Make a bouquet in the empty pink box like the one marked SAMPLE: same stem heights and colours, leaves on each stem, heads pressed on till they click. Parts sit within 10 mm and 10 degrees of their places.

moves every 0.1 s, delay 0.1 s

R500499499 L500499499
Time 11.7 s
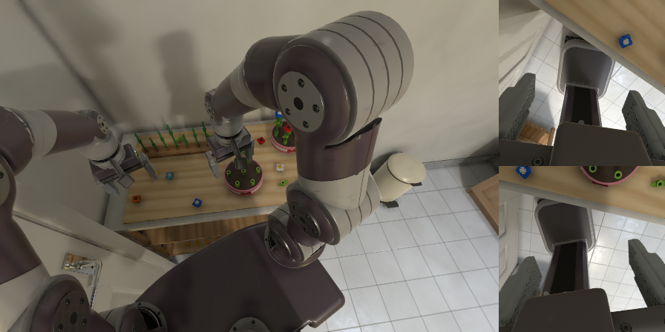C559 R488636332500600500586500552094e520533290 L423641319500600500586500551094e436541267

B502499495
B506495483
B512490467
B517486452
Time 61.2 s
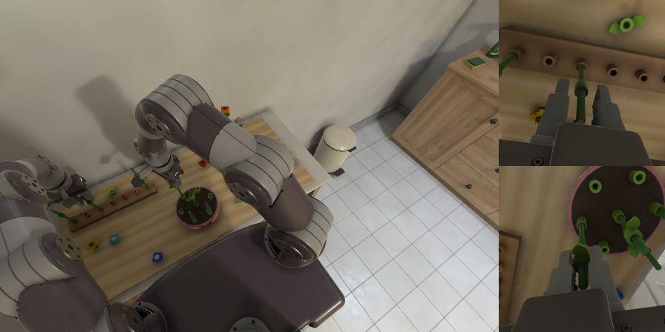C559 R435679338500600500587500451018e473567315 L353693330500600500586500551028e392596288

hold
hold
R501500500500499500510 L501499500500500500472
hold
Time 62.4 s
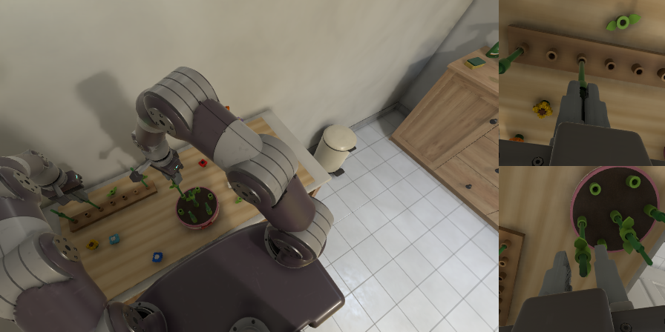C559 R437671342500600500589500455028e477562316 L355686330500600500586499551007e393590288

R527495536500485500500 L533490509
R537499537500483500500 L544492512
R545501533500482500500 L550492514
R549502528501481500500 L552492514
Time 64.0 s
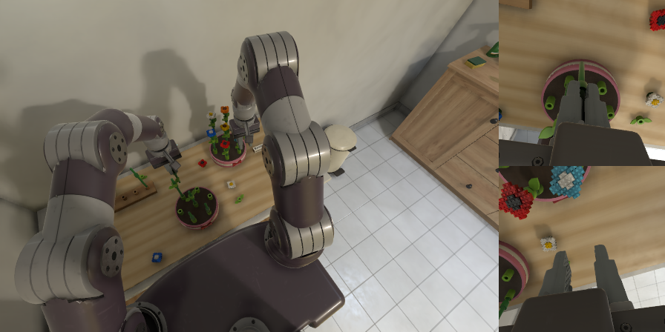C559 R495673377500600500593500536028e509560336 L438677353500600500586501551007e440574300

L551496505
L549495498
L541495489
L526497479
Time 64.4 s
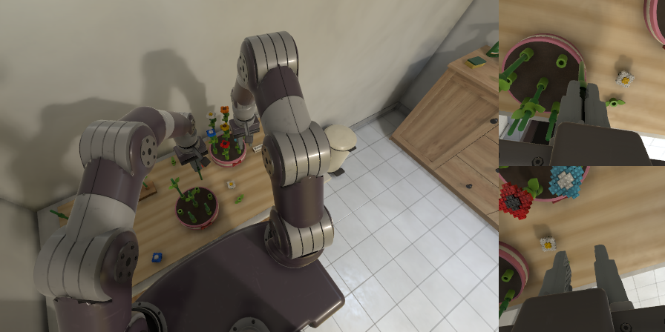C559 R495673377500600500593500536028e508560336 L458675352500600500586500551007e452573299

L513499471
L505500467
L502501471
L501503482
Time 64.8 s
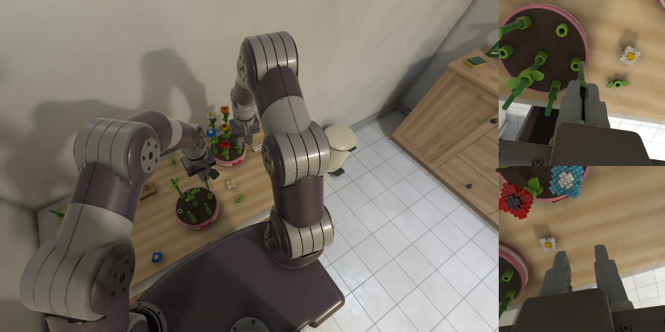C559 R495673377500600500593500536028e509560336 L462676340500600500586500551007e454567294

L501503492
L500502497
hold
hold
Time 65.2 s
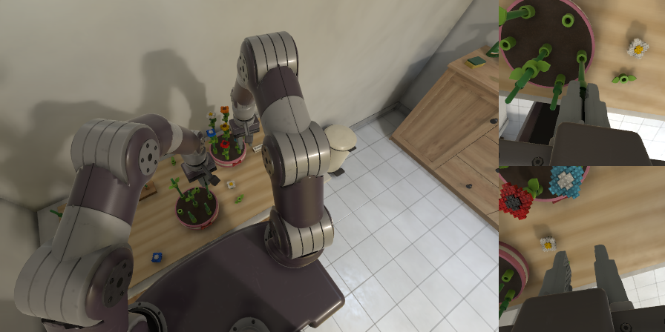C559 R495673377500600500593500535028e509561336 L463677338500600500586500551007e454567294

hold
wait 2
R499499498 L499499498
L498499498
hold
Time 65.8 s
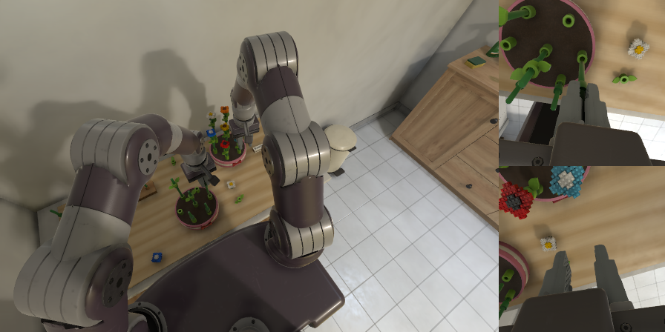C559 R495673377500600500593500535028e508560336 L462677338500600500586500551007e454567294

R499499498
hold
L500500499
L501503499
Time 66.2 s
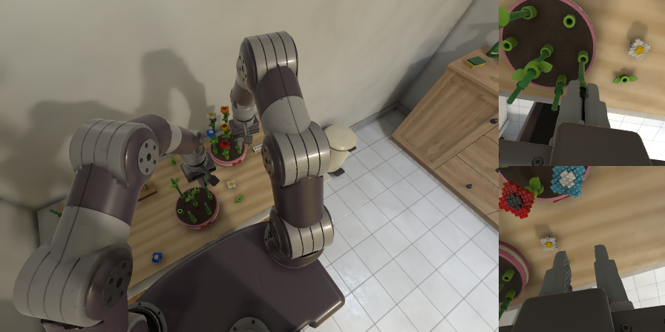C559 R495673377500600500593500535028e508560336 L462677338500600500586500551007e454567294

L501507499
L501508499
L500507499501500500500
L500507498
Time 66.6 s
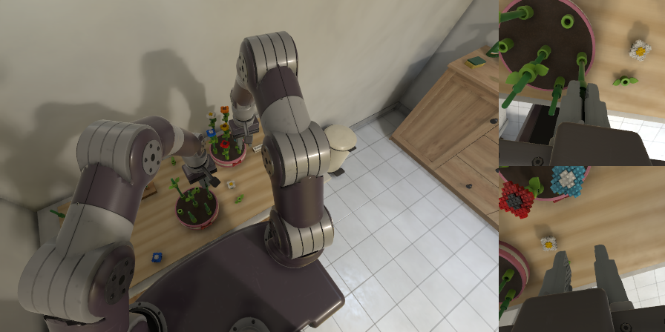C559 R495673377500600500593500535028e508560336 L463680338500600500586500551007e454569295

L499508498
L499510499
L500511499
L500510498
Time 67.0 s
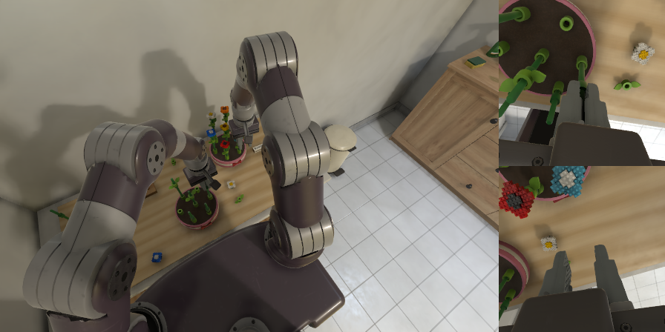C559 R495673377500600500593500535028e508560336 L463685338500600500586500551007e455572297

L500508499
hold
hold
L499500498
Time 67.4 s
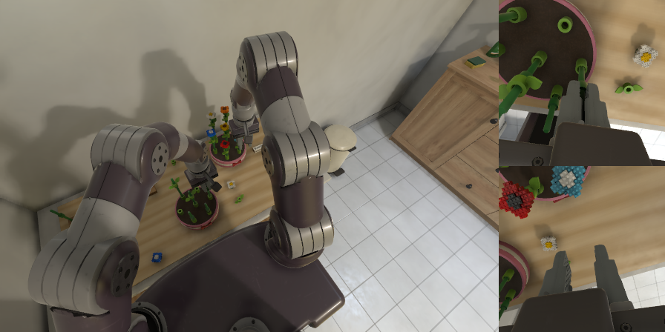C559 R495673377500600500593500535028e508560336 L463687339500600500586500551007e455574298

L499500498500500500513
hold
hold
L500499499
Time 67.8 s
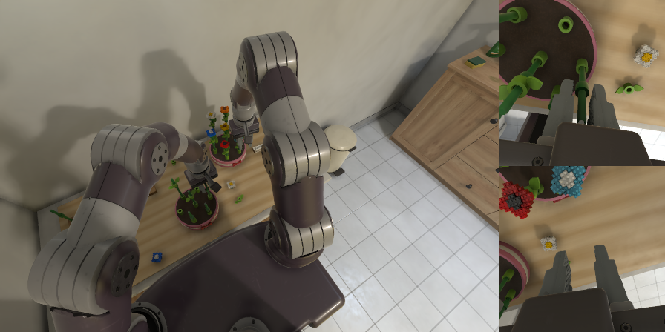C559 R495673377500600500593500535028e508560336 L462687338500600500586500551020e455574298

L500498499
L500493499
L500485498
L498471497
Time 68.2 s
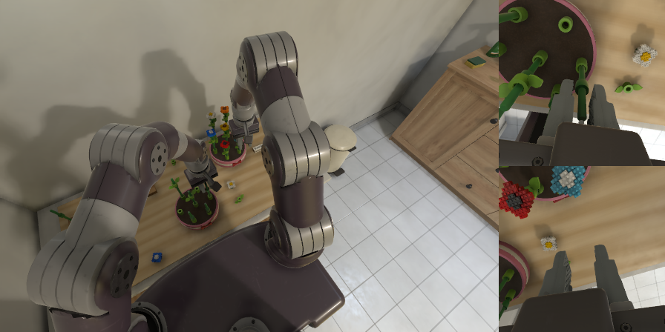C559 R495673377500600500593500535028e508560336 L463684338500600500586500551020e455572296

R499498498 L496460495
R495498493 L490459489
R489499488502500501500 L482465483501500501500
R477502482503500502500 L472478477
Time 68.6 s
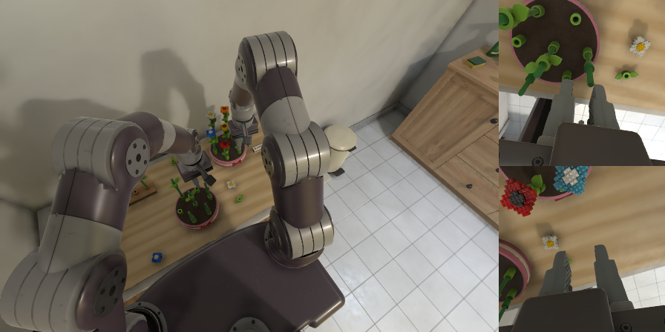C559 R492673375499600501593500536028e507560335 L458669334500600502586499551020e451559288

R465504478503500503500e480496492 L464492474500500500508e490490489
R454508482504500504500 L456501475500500500500
R448511490505501504500 L450505479
R446514499504501505500 L448507484500500501500
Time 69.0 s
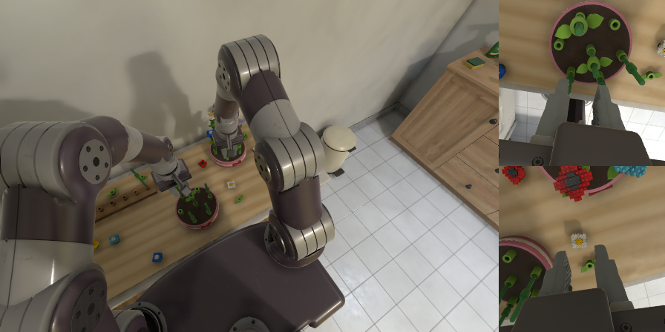C559 R475677369495600507594502535028e497561332 L441669325500600502586499551028e442556283

R446515505504500505500 L448507487501499502500
R448516511505500505500 L448508488
R449515515505500505500 L448508489
R450516517505500505500 L447508490
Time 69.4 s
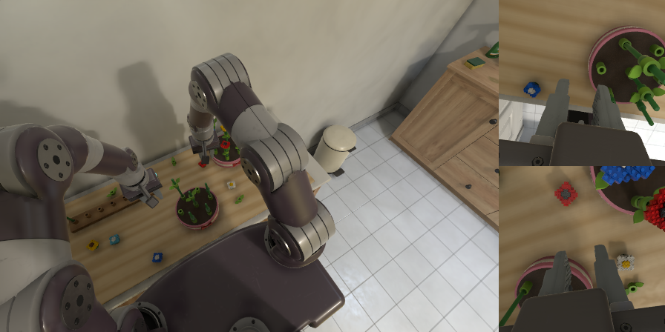C559 R453684372489599513594506535028e485571333 L419672321499600503586499551028e430557282

R450517519505500505500 L446509491501500502500
R451519519505501505500 L447509492
R453521519505501505500 L448509492
R455525519505500505500 L447509492501500501500
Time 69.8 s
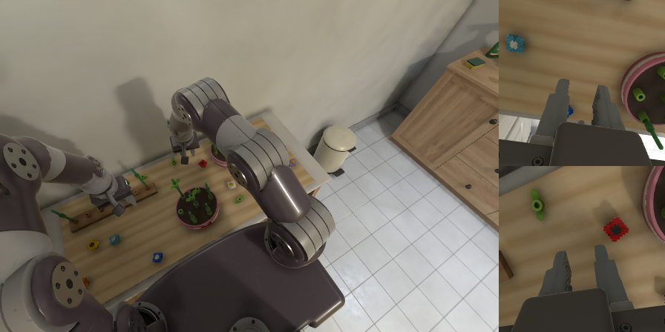C559 R432693380483597519593509534028e475587335 L396676318498600504586499551028e417562281

R457528518506500505500 L447509492501500502500
R465532515506500505500 L448509492501500502500
R473533511505500505500 L448509492
R485527507503500504500 L448509492
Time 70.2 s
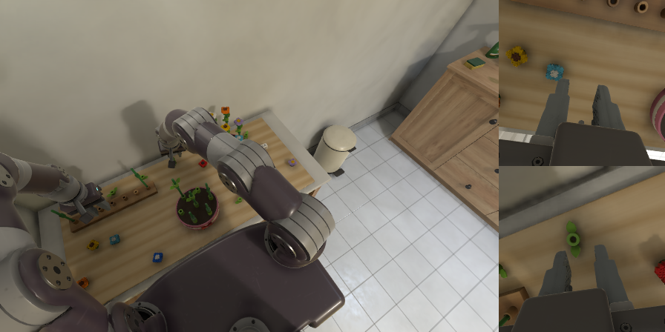C559 R416707387478594526593512535028e469608335 L374681315498600506586499551028e404569279

R495519503502500503500 L448508493501500502500
R500509501 L448509492
R501502500 L448509492501499502500
L450508492
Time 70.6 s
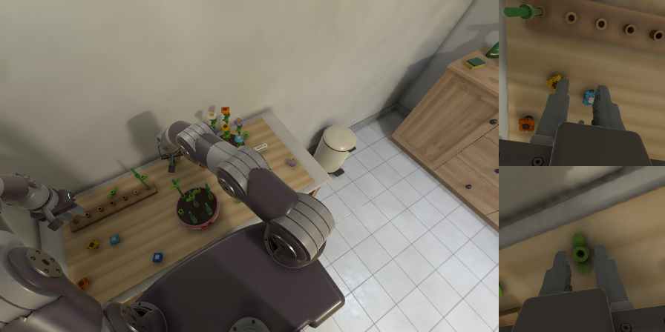C559 R414712388475593527593514535028e469614335 L351685312497600507586499551028e391579276

L456507493501500502500
L468505495
L481503497
L492501499
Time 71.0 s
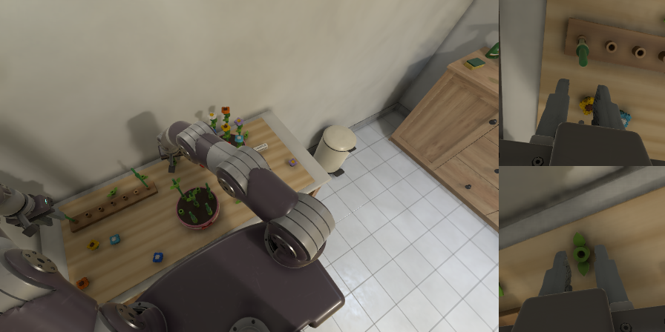C559 R414712388475593527592514535028e469615335 L337687310496600508586499551028e384588274

hold
L501498500
hold
hold
hold
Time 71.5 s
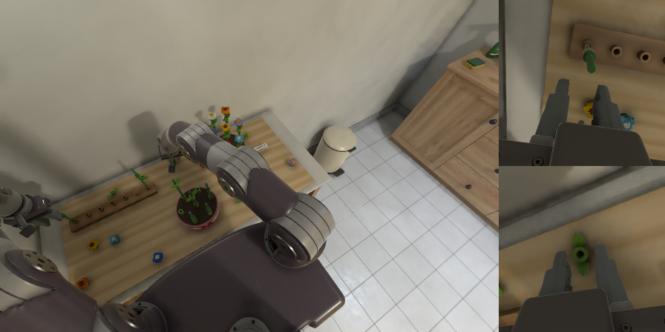C559 R414712388475593527593514535028e469615335 L336688310496600508586500551028e384588274

R503499500 L502499500
L503498501
hold
hold
hold
